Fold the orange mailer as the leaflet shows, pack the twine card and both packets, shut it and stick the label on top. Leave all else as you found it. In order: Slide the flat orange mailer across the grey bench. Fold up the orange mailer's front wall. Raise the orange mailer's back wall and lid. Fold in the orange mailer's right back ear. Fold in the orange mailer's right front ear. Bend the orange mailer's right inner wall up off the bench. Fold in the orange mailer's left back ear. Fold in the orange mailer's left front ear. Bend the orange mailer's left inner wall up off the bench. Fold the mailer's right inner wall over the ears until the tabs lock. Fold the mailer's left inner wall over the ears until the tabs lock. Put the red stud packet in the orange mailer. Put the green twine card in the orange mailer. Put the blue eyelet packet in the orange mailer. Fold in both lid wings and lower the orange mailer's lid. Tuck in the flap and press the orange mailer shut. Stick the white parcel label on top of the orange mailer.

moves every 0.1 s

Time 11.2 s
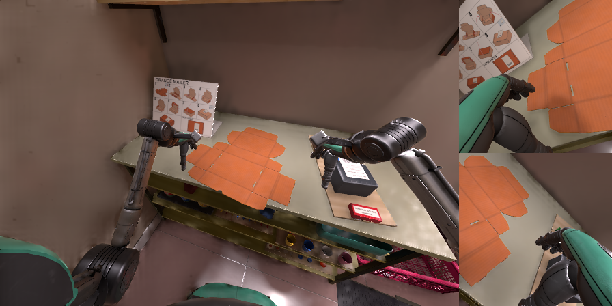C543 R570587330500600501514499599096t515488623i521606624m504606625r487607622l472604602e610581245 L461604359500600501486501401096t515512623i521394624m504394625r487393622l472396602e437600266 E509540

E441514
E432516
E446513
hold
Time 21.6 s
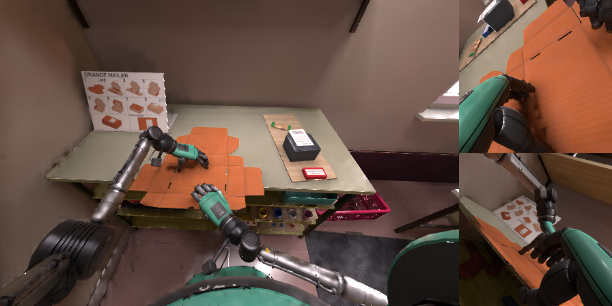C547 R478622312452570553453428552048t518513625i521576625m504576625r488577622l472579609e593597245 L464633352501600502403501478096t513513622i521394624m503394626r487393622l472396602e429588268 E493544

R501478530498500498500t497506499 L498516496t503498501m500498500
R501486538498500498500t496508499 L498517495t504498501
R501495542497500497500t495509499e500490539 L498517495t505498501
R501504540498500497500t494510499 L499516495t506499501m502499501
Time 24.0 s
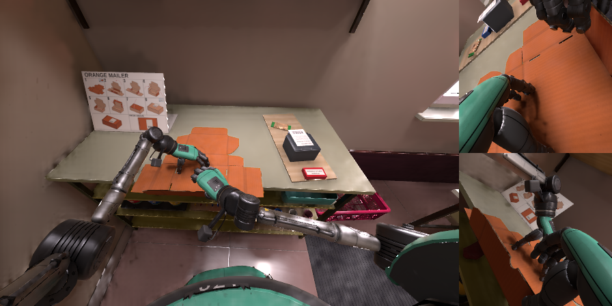C547 R480614320467587536441451564053t509508624i521576625m504576625r488577622l472579609e594589269 L464633352501600501402502478096t519513623i521394624m509392625r487393622l472396602e429588269 E493544

R510488508485499486500t508512500 L499504502m496511503
R514485512485498487500 L500500502t496494501m495511502
R520485515486497488500t502505500 L500496500
R532488520490495491500t501502500 L501492493499498503500t498502499m495507501
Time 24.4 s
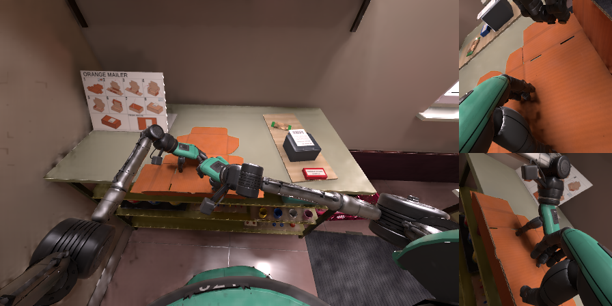C547 R487609323483597518433475570044t515517624i521576625m504576625r488577622l472579609e595580280 L465632351499600500402499478093t515506624i521394624m504402627r487393622l472396602e429587268 E493544

R542492524494493495500 L503488487t499505499m497500500
R548496525498492499500 L506489483500497501500t500505499m499493499
R549499525501492502500 L509492482500496500500t500503499m501492498
R549501526502492504500 L511496482500495499500
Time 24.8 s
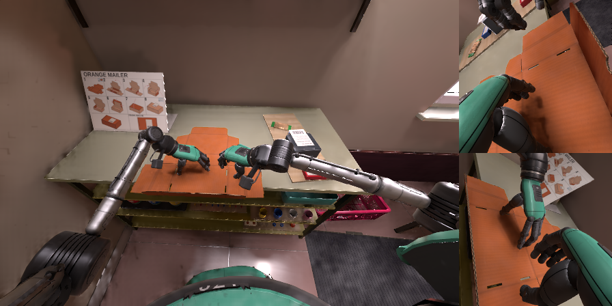C547 R506607334482597515425477562044t515518624i521576625m504576625r488577622l472579609e609567278 L468628345499600500404499473096t515512623i521394624m503395626r487393622l472396602e427591262 E493544

R549502527502492504500 L511498483500494498500t500501500m501497499
R549501527502492503500 L511500484500493498500
R549501526502492503500 L512502484500493499500
R550501526502492503500 L513503484500494499500
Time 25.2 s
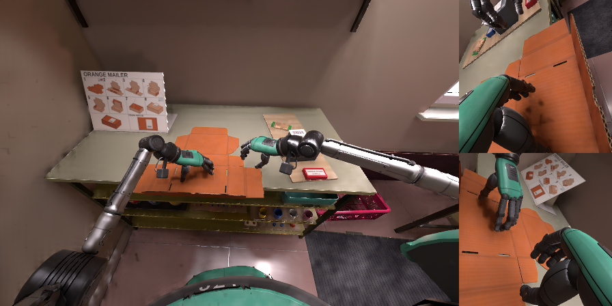C547 R526608345476596515419472552044t515518624i521576625m504576625r488577622l472579609e620555272 L473628338501600501406501465096t515512623i521394624m504394625r487393622l472396602e428595255 E493544

R545501524502493503500 L513503485500495498500
R527500515 L508501491500496499500
R509500505501498501500 L503500496
L500500499500500500500
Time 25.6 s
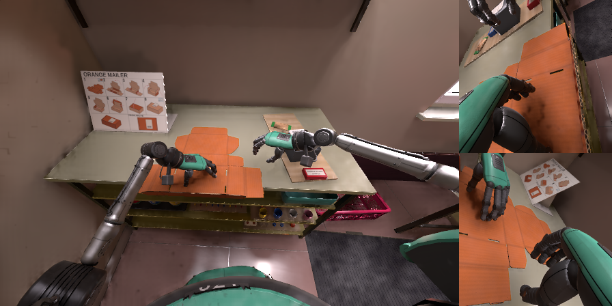C547 R536608350473595516418469547044t515518624i521576625m504576625r488577622l472579609e622553270 L476628335502600501408502460096t515512623i521394624m504394625r487393622l472396602e428597250 E493544

hold
Ri500501500
Rt518508500i500512500m500506502r500501500
Rt543529491i502533495m500527503r499514501l499505499
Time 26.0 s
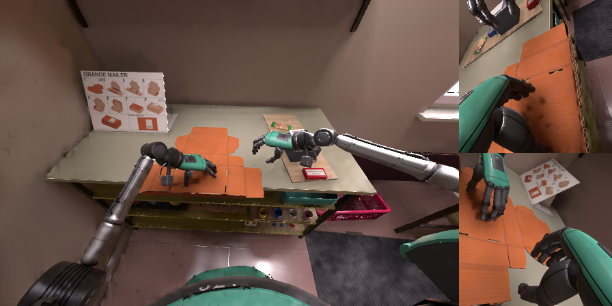C547 R535608350473595516417469547045t525521625i521583625m504580626r488578622l472579609e622553270 L476628335502600501408502461096t515512623i521394624m504394625r487393622l472396602e428597250 E493544

Rt552551475i504551485m500551495r497539496l495515497
Rt534565460i505552474m500563480r496556484l491530488
Rt498563455i504535477m500549476r496546481l490533482
Rt484540471l493527481
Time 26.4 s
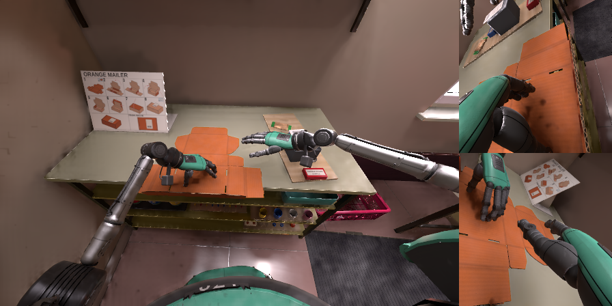C547 R535608350473595516417469547036t567594581i526640601m504648608r483635607l463612596e622553270 L476628335502600501408502461096t515512623i521394624m504394625r487393622l472396602e428597250 E493544

Rt487517488i501506494m500509491r499510491l497514488
Rt494505498m500503496r499508492l498507493
R502501503 L500501500
R507504515500500501500t497501501r500504496l499502498 L500504500500498500500
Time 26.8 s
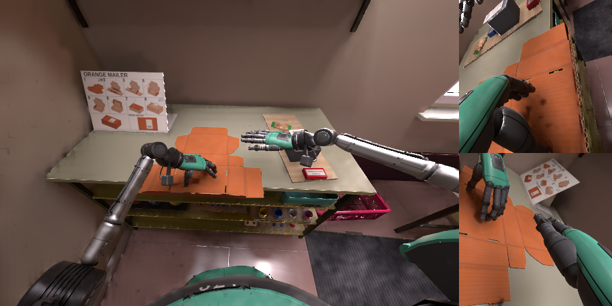C547 R536608351473595516418469547030t556603575i527644597m504653602r482644598l460622586e622553270 L476629335502600501408502461096t515512623i521394624m504394625r487393622l472396602e428597250 E493544

R513507528501499502500t499501500 L501508500500496500500
R516509534502499503500 L502511500500494500500e506505492
R517509535502499503500t501500499 L502511500500494500500
R517509535502500503500t500500499 L502510500500494500500
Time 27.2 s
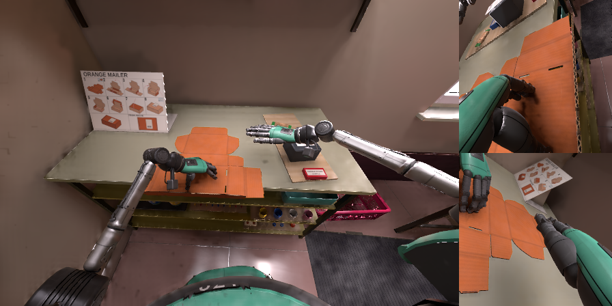C547 R542611365469593517418464545030t556604574i527644597m504654602r482645598l460623585e617559274 L477633335502600501411503454096t515512623i521394624m504394625r487393622l472396602e430599247 E493544

R516510535e481513518 L501509499502495500500
R515517533501500501500e478513520 L500508498507497500500
R513522532 L499507497513499500500
R507523530 L499507497516500500500
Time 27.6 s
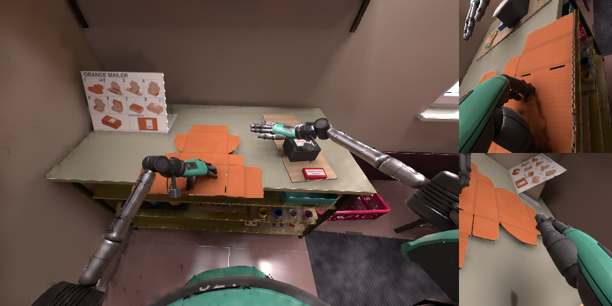C547 R547618379467593518419462544030t555604574i527644597m504654602r482645597l460623585e607565282 L477633335503599514413509452096t513515622i521394624m505394625r487393622l472396602e430601242 E493544

R501520528 L498507496517500499500t503497501
R496520523 L498507497517500499500t503496501
R491522517 L498507497517500499500t503495502m499499500
R485520512 L498507498517500499500
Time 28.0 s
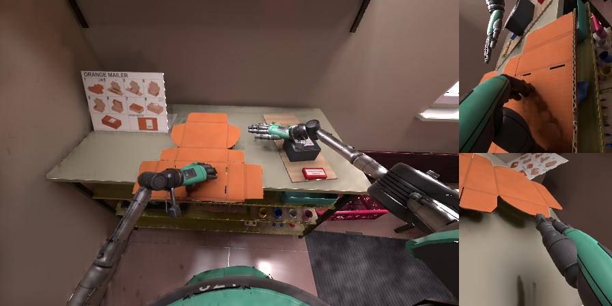C547 R545627387467593518419462545030t555604574i527644597m504654602r482645597l460623585e595569291 L477633335503593537413521455096t514514622i521394624m505393625r487393622l472396602e428602231 E493544

R478517509 L499507498516500499500t503495502
R465511507 L499507500510500499500t503495502m499500501
R453506505 Lt503494502
R447503505e480501509 L499506502
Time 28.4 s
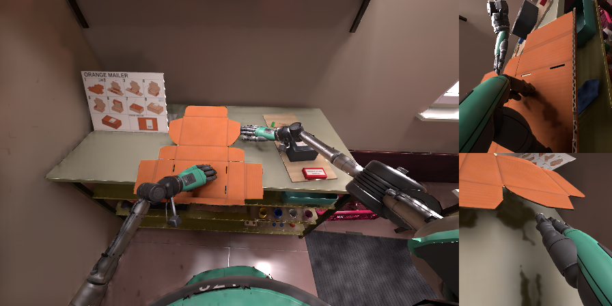C547 R530630389467593518419463545030t555604574i527644597m504654602r482645597l460623585e585572294 L477633334503588548413526458096t515514622i521394624m504393625r487393622l472396602e427602225 E493544

R450502504 L499506502499500500500t503494502
R465499504 L500506503493499502500t503494502
R480498502i499498502 L501504504488499504500t503494502m498502501
R493497501i499497502 L501503505487500506500
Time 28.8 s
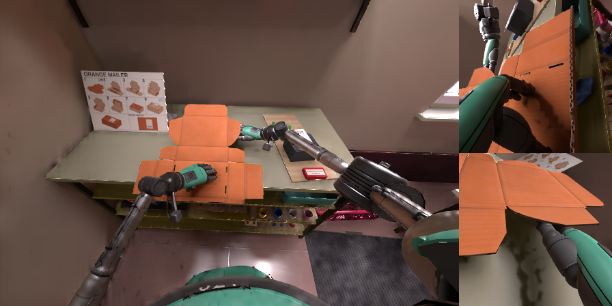C547 R517630390467593518419463545029t555604574i527642598m504654602r482645597l460623585e580571297 L477632334499592539413519455096t515512623i521394624m504392625r487393622l472396602e428603228 E493544

R497497500i500498501 L500502505490502508500m499503501
R500497500t503499500i500502497 L500502505491503509500e506498522
R500496500 L499502505492503510500t499501500
R500497499i500502498 L499503505493505510500t498504499
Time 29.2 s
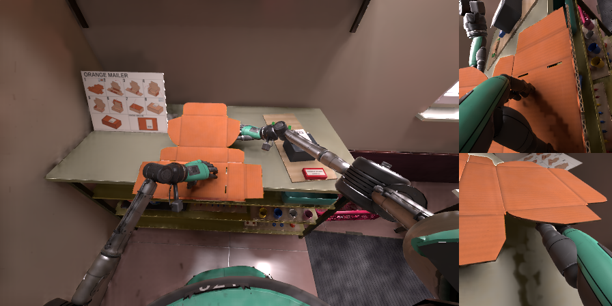C547 R517629389467593519419463545031t557603575i526643597m504654602r482645597l460623585e580571297 L477631336492595531409506458096t517509624i521394624m503394625r487393622l472396602e429602236 E493544

R500497497 L499505506493507509500m500501501
R500497497 L499507506493508509500
R499497496 L498508507494508508500m501500501
R499497491t500501499 L497511508496512505500
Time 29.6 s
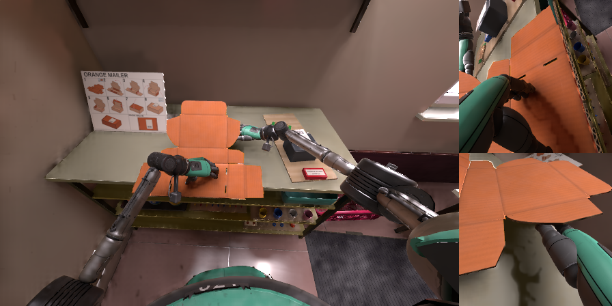C547 R517628387468593518419463545031t557603575i526644596m504654602r482645597l460623585e583571296 L477631338487595527405496469096t516512623i521394624m503396625r487393622l472396602e429600244 E493544

R499496486500498500500 L496514508498515501500
R499495485499491500500t499502498 L495515506502513496500m501497501
R499495486499485500500 L496515503505509494500
R500495482499481499500t500501498 L497512501506505497500m501495501
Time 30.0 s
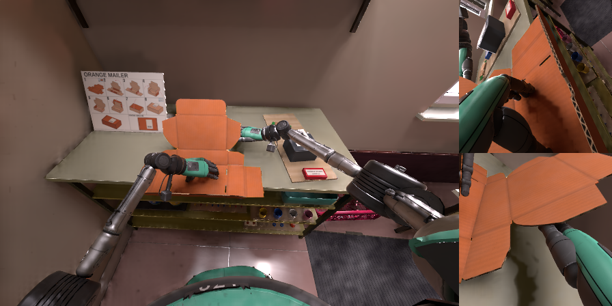C547 R516626381466593514413463533028t553605574i526644596m504654602r482645597l460623585e586571295 L476633340498594534401504485096t516515622i520395624m504394626r487393622l472396602e426599246 E493544

R501497477499481497500 L496512500506502501500t499498501m501498500
R501499478498484495500t503499500 L496512501505501501500
R501501483498488494500t506498500 L496511501504501500500t499497501i502500500
R501501486499491494500t507497500e506492502 L496510501503501500500t499497501m500501499
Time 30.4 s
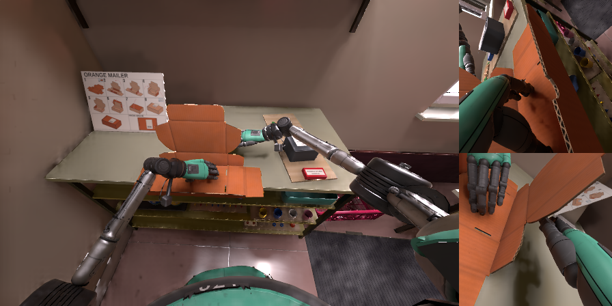C547 R517625372470595505406470516028t552606573i526643596m504654602r482645597l460623585e587570295 L476633340496591540401503485096t515514623i520394624m505393626r487393622l472396602e426599243 E493544

R500501486499491494500t505498500e506492502 L497510501503501500500t499497501
R500502485499492493500t506497501 L497511501503501499500t499497501i503501501
R500505485499493491500 L497511501503501499500
R500505486499493491500t506497501 L496511502503501500500t499496501
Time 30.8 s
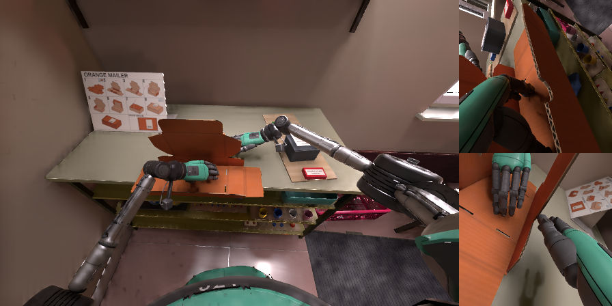C547 R518626366480598501402480506029t553605574i526643596m504654602r482645597l460623585e589567296 L476633340496589545401503484096t515514622i520394624m505394625r487393622l472396602e425600241 E493544

R500505485499494490500t506497501 L496510502504502500500t500496501
R500503483499496486500t506497501 L496510501505502500500
R500500481500498482500t504498501 L497510501506501500500t501495502i503502501
R499497482500499481500t504498501 L498510500505501501500
